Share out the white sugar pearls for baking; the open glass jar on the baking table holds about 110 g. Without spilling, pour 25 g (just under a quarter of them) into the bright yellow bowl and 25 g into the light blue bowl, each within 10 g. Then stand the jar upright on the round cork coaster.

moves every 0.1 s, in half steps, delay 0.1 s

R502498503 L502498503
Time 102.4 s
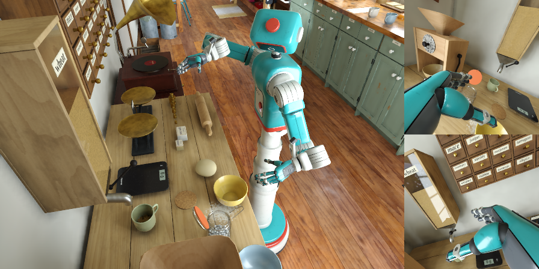C539 R481598464473527408404498528063t510492581i514569582m503570583r492570580l481569568e505605541 L536648393420537548551499586064t510508581i514431582m503430583r492430580l481431568e582669431

L497500502501496497500
L490506499503490493500
L483512499508484490500
L478516500508478487500
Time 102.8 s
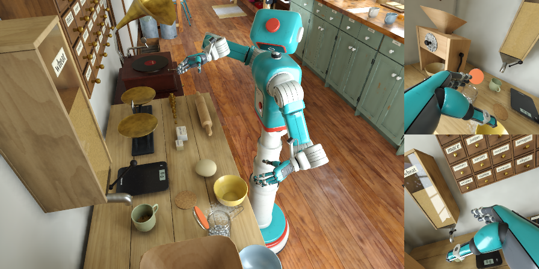C539 R481598464473527408404498528063t510492581i514569582m503570583r492570580l481569568e505605541 L534649392419538545547496588064t510508581i514431582m503430583r492430580l481431568e582669432

L478522500508474483500
L483528499507470481500
L487534499505468482500
R504500502 L493540497502468484500
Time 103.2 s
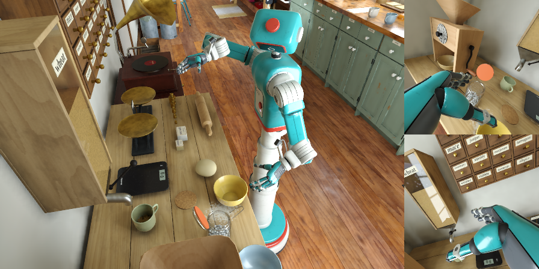C539 R481598464473527408404498528063t510492581i514569582m503570583r492570580l481569568e505605541 L529655391417546531528486595064t510508581i514431582m503430583r492430580l481431568e582670434

L501548497499468487500
L509558496497468488500
L517570494492468491500
L524580489485470495500
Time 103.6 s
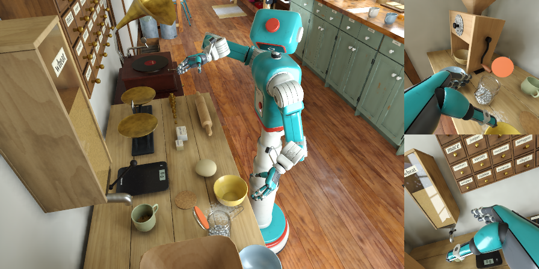C539 R481598464473527408404498528063t510492581i514569582m503570583r492570580l481569568e505605541 L530666389417554511504486599064t510508581i514431582m503430583r492430580l481431568e580674442

L521586484482476505500e512502559
L510590479479484516500e531494530
L492578472481494522500e524494494
L469556467486504526500
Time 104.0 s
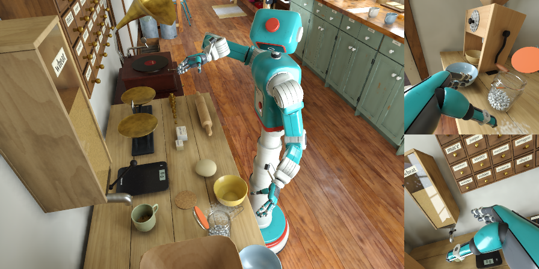C539 R481598464473527408404498528063t510492581i514569582m503570583r492570580l481569568e505605541 L532685385413549492489498599064t510508581i514431582m503430583r492430580l481431568e583674454

L453532468493510526500
L452518474498512523500
L458508479501510516500e494488442
L467502486500508512500e488490455
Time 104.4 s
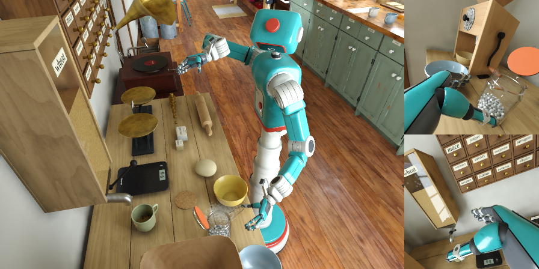C539 R481598464473527408404498528063t510492581i514569582m503570583r492570580l481569568e505605541 L522691379406534496497501600064t510508581i514431582m503430583r492430580l481431568e585672443

L478498492501506509500e489494472
L492498498e495496484
hold
L501498502
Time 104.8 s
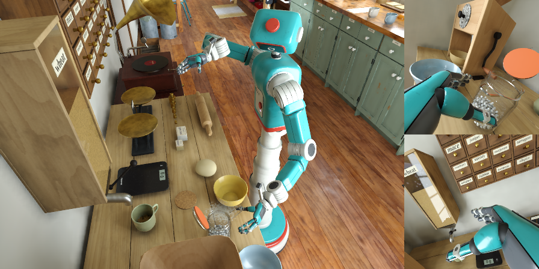C539 R481598464473527408404498528063t510492581i514569582m503570583r492570580l481569568e505605541 L518691377404529500500500600064t510508581i514431582m503430583r492430580l481431568e584671437

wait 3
L502498503
L503496505
hold
hold
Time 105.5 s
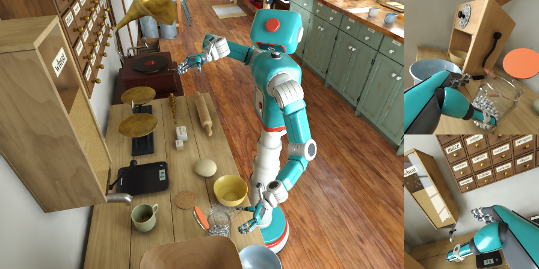C539 R481598464473527408404498528063t510492581i514569582m503570583r492570580l481569568e505605541 L518691378404529500500500600064t510508581i514431582m503430583r492430580l481431568e584671437

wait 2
Lt500503499i500496498m500498499
Lt500509496i500490495m500493497r500496498l500498499
Lt499513492i500487492m500489494r500492496l499494495
Lt499513490i500483488m500485490r500486491l499489491
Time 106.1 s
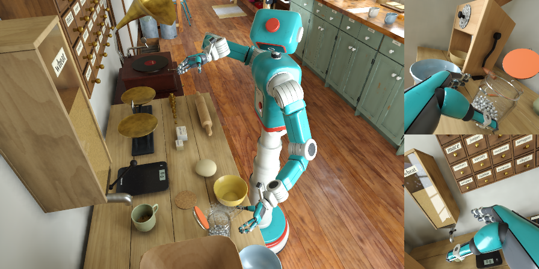C539 R481598464473527408404498528063t510492581i514569582m503570583r492570580l481569568e505605541 L518691378404529500500500600064t510513579i514426580m503426581r492428579l481430567e584671437

Lt499509492i500489491r500486490l498489489
Li500494494m500493494r500491493l499492492
Lt501502498i500497496r500495496
Li500497496l500498497
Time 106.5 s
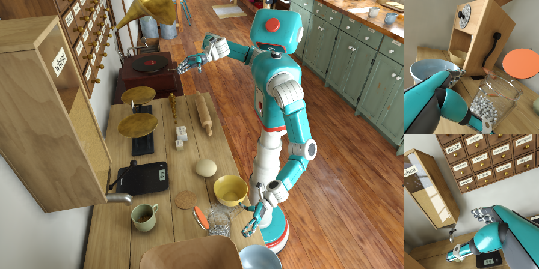C539 R481598464473527408404498528063t510492581i514569582m503570583r492570580l481569568e505605541 L518691378404529500500500600064t509524570i514415573m503413571r492413569l480419557e584671437

Lt501500500i500498497m500501501r500501501l500499499
L496504500t500496504i500508504m500505504r500505504l501504505
L486510500i500508504
L473514499m500505504r500505504l501504504
L464518500t500498502m500505504r500505504
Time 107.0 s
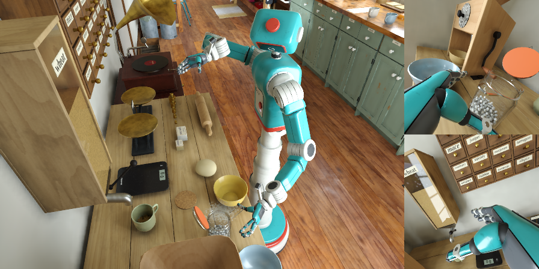C539 R481598464473527408404498528063t510492581i514569582m503570583r492570580l481569568e505605541 L517692377404529500500500600064t510522573i513421578m503416574r492416572l481422560e583671436

L461518499t500498501i501499498
L461516499t500497502i501498498r500503501
L467512500i500499498
L469508501t500498502i500498498
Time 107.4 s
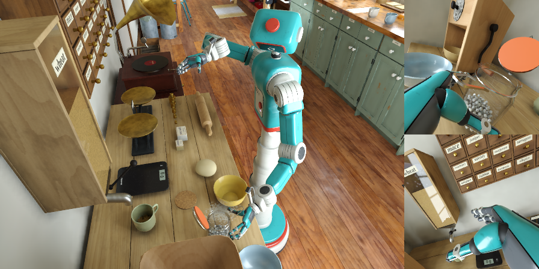C539 R481598464473527408404498528063t510492581i514569582m503570583r492570580l481569568e505605541 L509696377404529500500500600064t510519575i514424579m503421578r492421575l481423561e573673436

L472504501t500499501i500498498
L476502504i501499498
L481502503i500499497
L485500503
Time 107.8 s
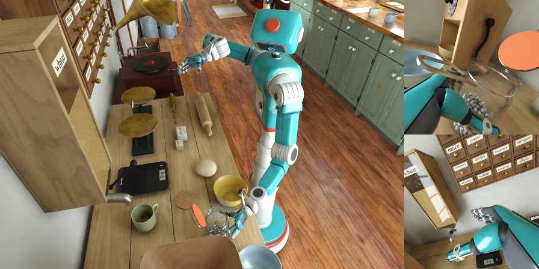C539 R482598464473527408404498528063t510492581i514569582m503570583r492570580l481569568e505605541 L503698377404529500500500600064t510517577i514422578m503421578r492421575l481423561e567673435

L491498504i500500496
Li501499497
R504498502 Li501500499
Li500500502m500501500
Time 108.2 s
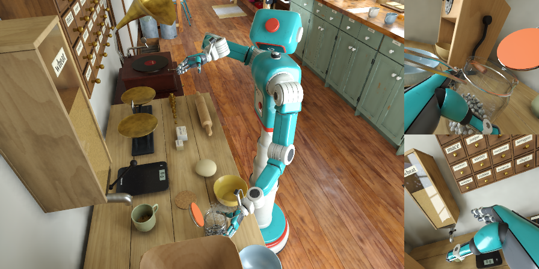C539 R481598464473527408404498528063t510492581i514569582m503570583r492570580l481569568e505605541 L500698377404529500500500600064t510517577i514420574m503421578r492421575l481423561e564673435

Li500501503
Lt500497501i500500502m500506503r500504503l500505504
Lt500495502i500503502
Lt500496502i500505503m500501500r500504503l500505504
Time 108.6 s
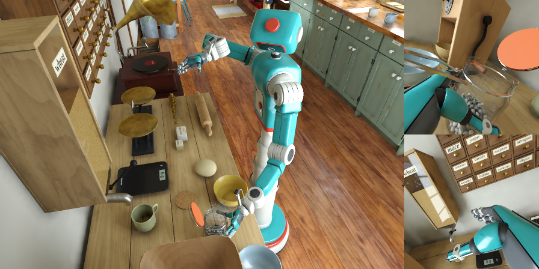C539 R481598464473527408404498528063t510492581i514569582m503570583r492570580l481569568e505605541 L500698377404529500500500600064t510516577i514420576m503422578r492422576l481424562e564673435

Li500505503m500499499r500505503l500504503
Lt500499501i500503502r500505502l500504503
Lt500498501i500499500r500506502l500504503
Lt500501499i500502500m500501500r500501500l501500500
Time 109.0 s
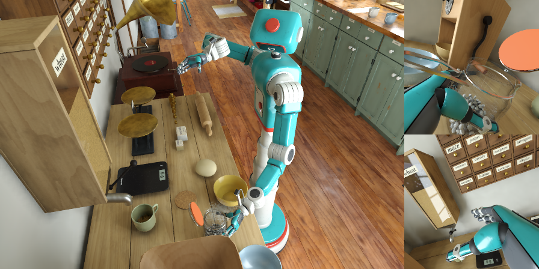C539 R481598464473527408404498528063t510492581i514569582m503570583r492570580l481569568e505605541 L500698377404529500500500600064t510513579i514423578m503422578r492427579l481430567e564673435

Lt501486503i499509503m500505501r500503501l500499499
Lt502469503i499518505m500510502r500505501
Lt502458499i499523504m500512502r500507502
Lr500507502
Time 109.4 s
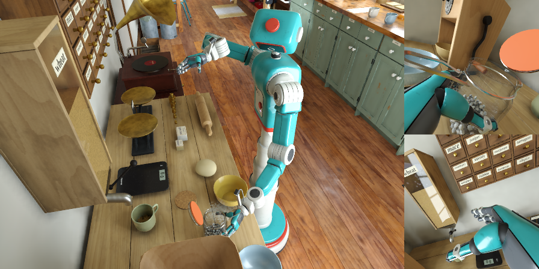C539 R481598464473527408404498528063t510492581i514569582m503570583r492570580l481569568e505605541 L500698377404529500500500600064t510510580i514425579m503426579r492428579l482431567e564673435

Lt502459497i500525504m500511502l500501501
Lr501508502
hold
hold
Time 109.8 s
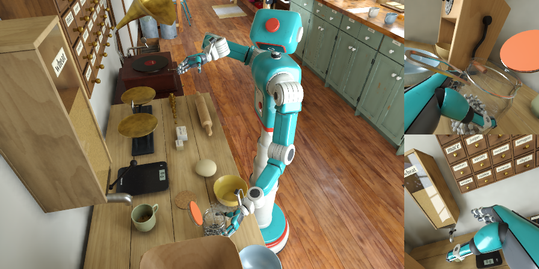C539 R481598464473527408404498528063t510492581i514569582m503570583r492570580l481569568e505605541 L500698377404529500500500600064t509508580i514426579m502427580r492429580l481431568e564673435

hold
hold
Lm500512502r500509502
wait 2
R502494503 L501494502
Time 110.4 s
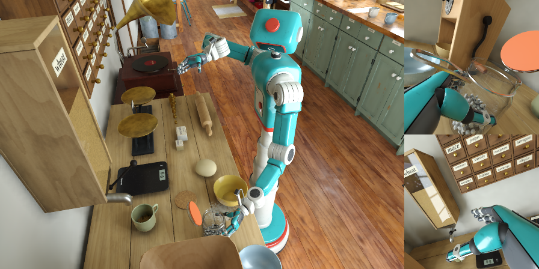C539 R481598464473527408404498528063t510492581i514569582m503570583r492570580l481569568e505605541 L500698377404529500500500600064t510506581i514425579m502426580r492428580l481432568e564673435

R502482503e497496495 L501482502t501463496i499526504m501513501r500511502e491486504
R504466502e496486493 L501466502e484468508
R505452504e496474493 L502448503e490456507
R504444507e498466494 L505436504e503454501
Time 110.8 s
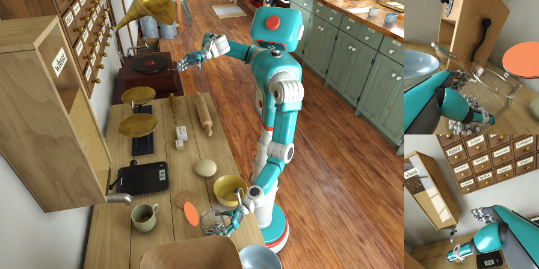C539 R481595464473528408404498528063t510492581i514569582m503570583r492570580l481569568e504603540 L500695377404529500500500600064t508505581i513427580m502427580r491428580l481432568e563670436

R503446505e500464493 L505440504t503464496m500512502r502512502l500501501e500454500
R502454503e498466494 L502452503t505466487i500525496m500523498r501505501l500509504e493454500
R501458502e500466496 L499458503t504477484i500524491m500523497r500502499l500522504e487456501
R501500502e500500500 L501498502t503484488i500520491m500520496r500502499l500522503e492492498
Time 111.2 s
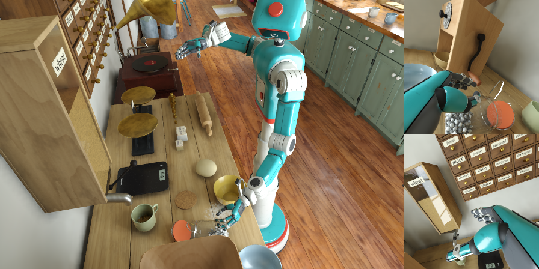C539 R482584464473527408404498528063t510492581i514569582m503570583r492570580l481569568e504596539 L500683377404529500500500600009t511467577i513454583m503444582r492439582l481434569e564660437

Re500516500 Lt502489492i500518492m500511498l501517500e501518497
Lt502491494i500518492m500506499r500505499
Lt502490494i499520491m500504500r500505499l500505500
Lt502489492i499521490m500504500r500506499l500504500
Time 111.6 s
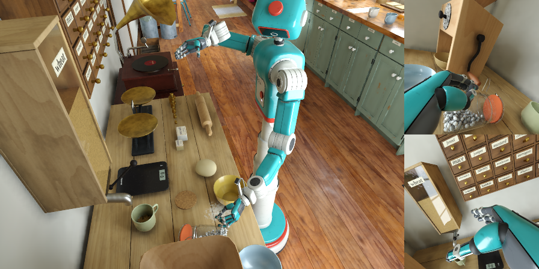C539 R481584464473527408404498528063t510492581i514569582m503570583r492570580l481569568e504596539 L500683377404529500500500600000t512460573i514459582m503464578r492442581l482458572e564661437

Lt502487490r500506500l500504500
Lt497513508i499504500m500498504l500505500
Lt497512508m500498504r500505501l500505500
Lt498510507i500505500m500500503r500505500
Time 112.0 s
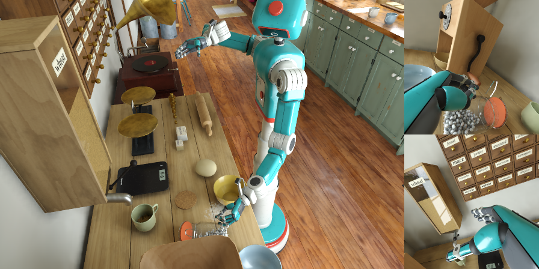C539 R482584464473527408404498528063t510492581i514569582m503570583r492570580l481569568e504596539 L500683377404529500500500600000t512461575i514459583m503467580r492450580l482463572e564660437

Lt499504503i500505500m500503501r500505500
Li500505500r500505500
Lt500498500m500501500r500509500
Lt500494498i500504498m500502499r500512500
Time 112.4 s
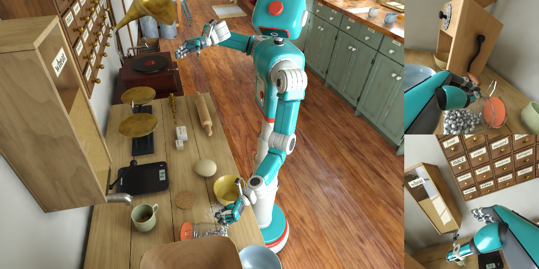C539 R481584464473527408404498528063t510492581i514569582m503570583r492570580l481569568e504596539 L500683377404529500500500600000t510471582i514464583m503467583r492455580l482467572e564660437

hold
hold
hold
Li499504499
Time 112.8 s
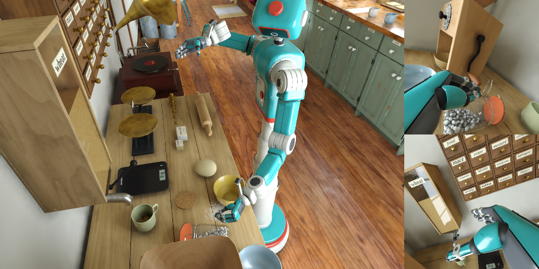C539 R481584464473527408404498528063t510492581i514569582m503570583r492570580l481569568e504596539 L500683377404529500500500600000t510469582i515464583m503468583r492467580l482467572e564660437

hold
Lt500496499
hold
hold
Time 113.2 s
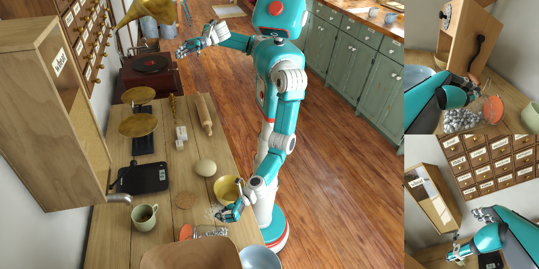C539 R481584464473527408404498528063t510492581i514569582m503570583r492570580l481569568e504596539 L500683377404529500500500600000t510469582i514464583m503468583r492467580l482467572e564660437

hold
hold
hold
hold
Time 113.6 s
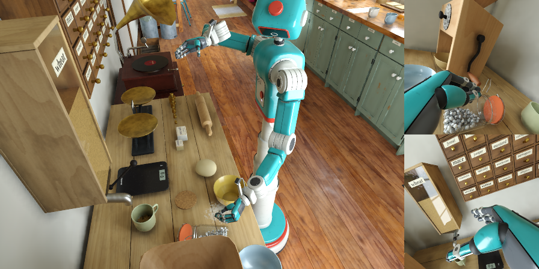C539 R481584464473527408404498528063t510492581i514569582m503570583r492570580l481569568e504596539 L500683377404529500500500600000t510469582i514464583m503468583r492467580l482467572e564660437

hold
hold
hold
hold
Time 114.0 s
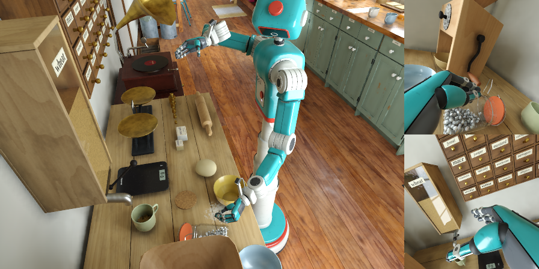C539 R481584464473527408404498528063t510492581i514569582m503570583r492570580l481569568e504596539 L500683377404529500500500600000t510469582i514464583m503468583r492467580l482467572e564660437

hold
hold
hold
hold
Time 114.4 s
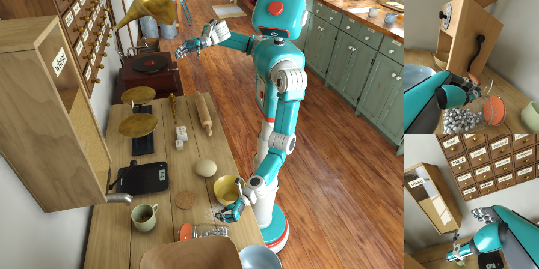C539 R481584464473527408404498528063t510492581i514569582m503570583r492570580l481569568e504596539 L500683377404529500500500600000t510469582i514464583m503468583r492467580l482467572e564660437

hold
hold
hold
hold
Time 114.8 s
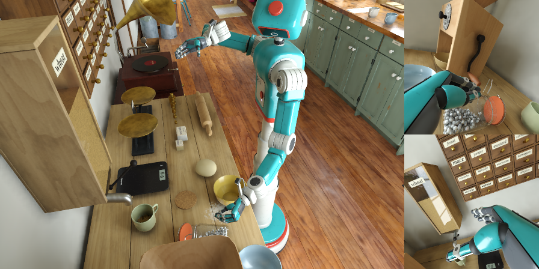C539 R481584464473527408404498528063t510492581i514569582m503570583r492570580l481569568e504596539 L500683377404529500500500600000t510469582i514464583m503468583r492467580l482467572e564660437

hold
hold
hold
hold
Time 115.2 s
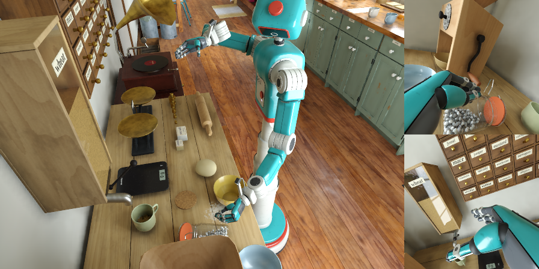C539 R481584464473527408404498528063t510492581i514569582m503570583r492570580l481569568e504596539 L500683377404529500500500600000t510469582i514464583m503468583r492467580l482467572e564660437

hold
hold
hold
hold
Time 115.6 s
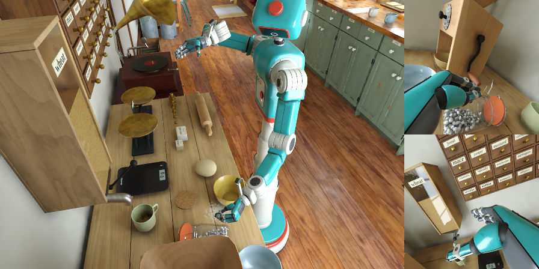C539 R481584464473527408404498528063t510492581i514569582m503570583r492570580l481569568e504596539 L500683377404529500500500600000t510469582i514464583m503468583r492467580l482467572e564660437

hold
hold
hold
hold
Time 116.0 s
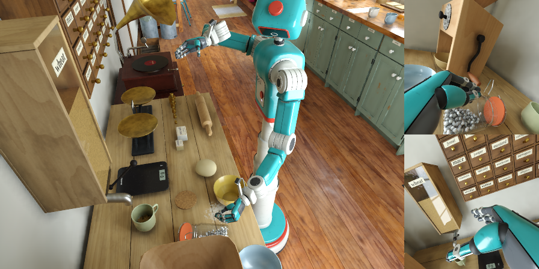C539 R481584464473527408404498528063t510492581i514569582m503570583r492570580l481569568e504596539 L500683377404529500500500600000t510469582i514464583m503468583r492467580l482467572e564660437

hold
hold
hold
hold
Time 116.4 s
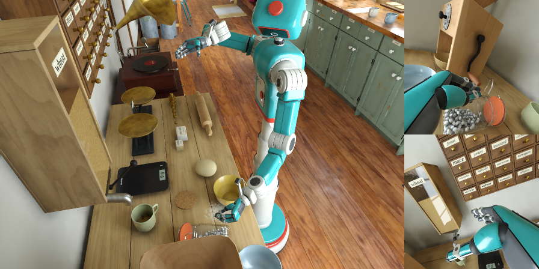C539 R481584464473527408404498528063t510492581i514569582m503570583r492570580l481569568e504596539 L500683377404529500500500600000t510469582i514464583m503468583r492467580l482467572e564660437

hold
hold
hold
hold
